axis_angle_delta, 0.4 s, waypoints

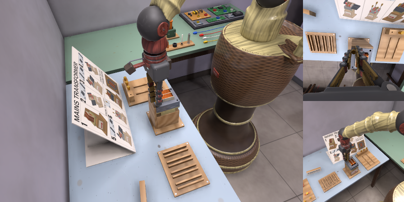R 574 248 183, 0 -1 -100, 19 -98 1, 13. Base. Camera 669 705 680, -11 -67 -73, -97 22 -6

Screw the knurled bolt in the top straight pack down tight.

position: 0.0 0.0 0.0; rotation: 0.00 0.00 -1.00 54.7; gripper: 0.8
base: 0.0 0.0 0.0
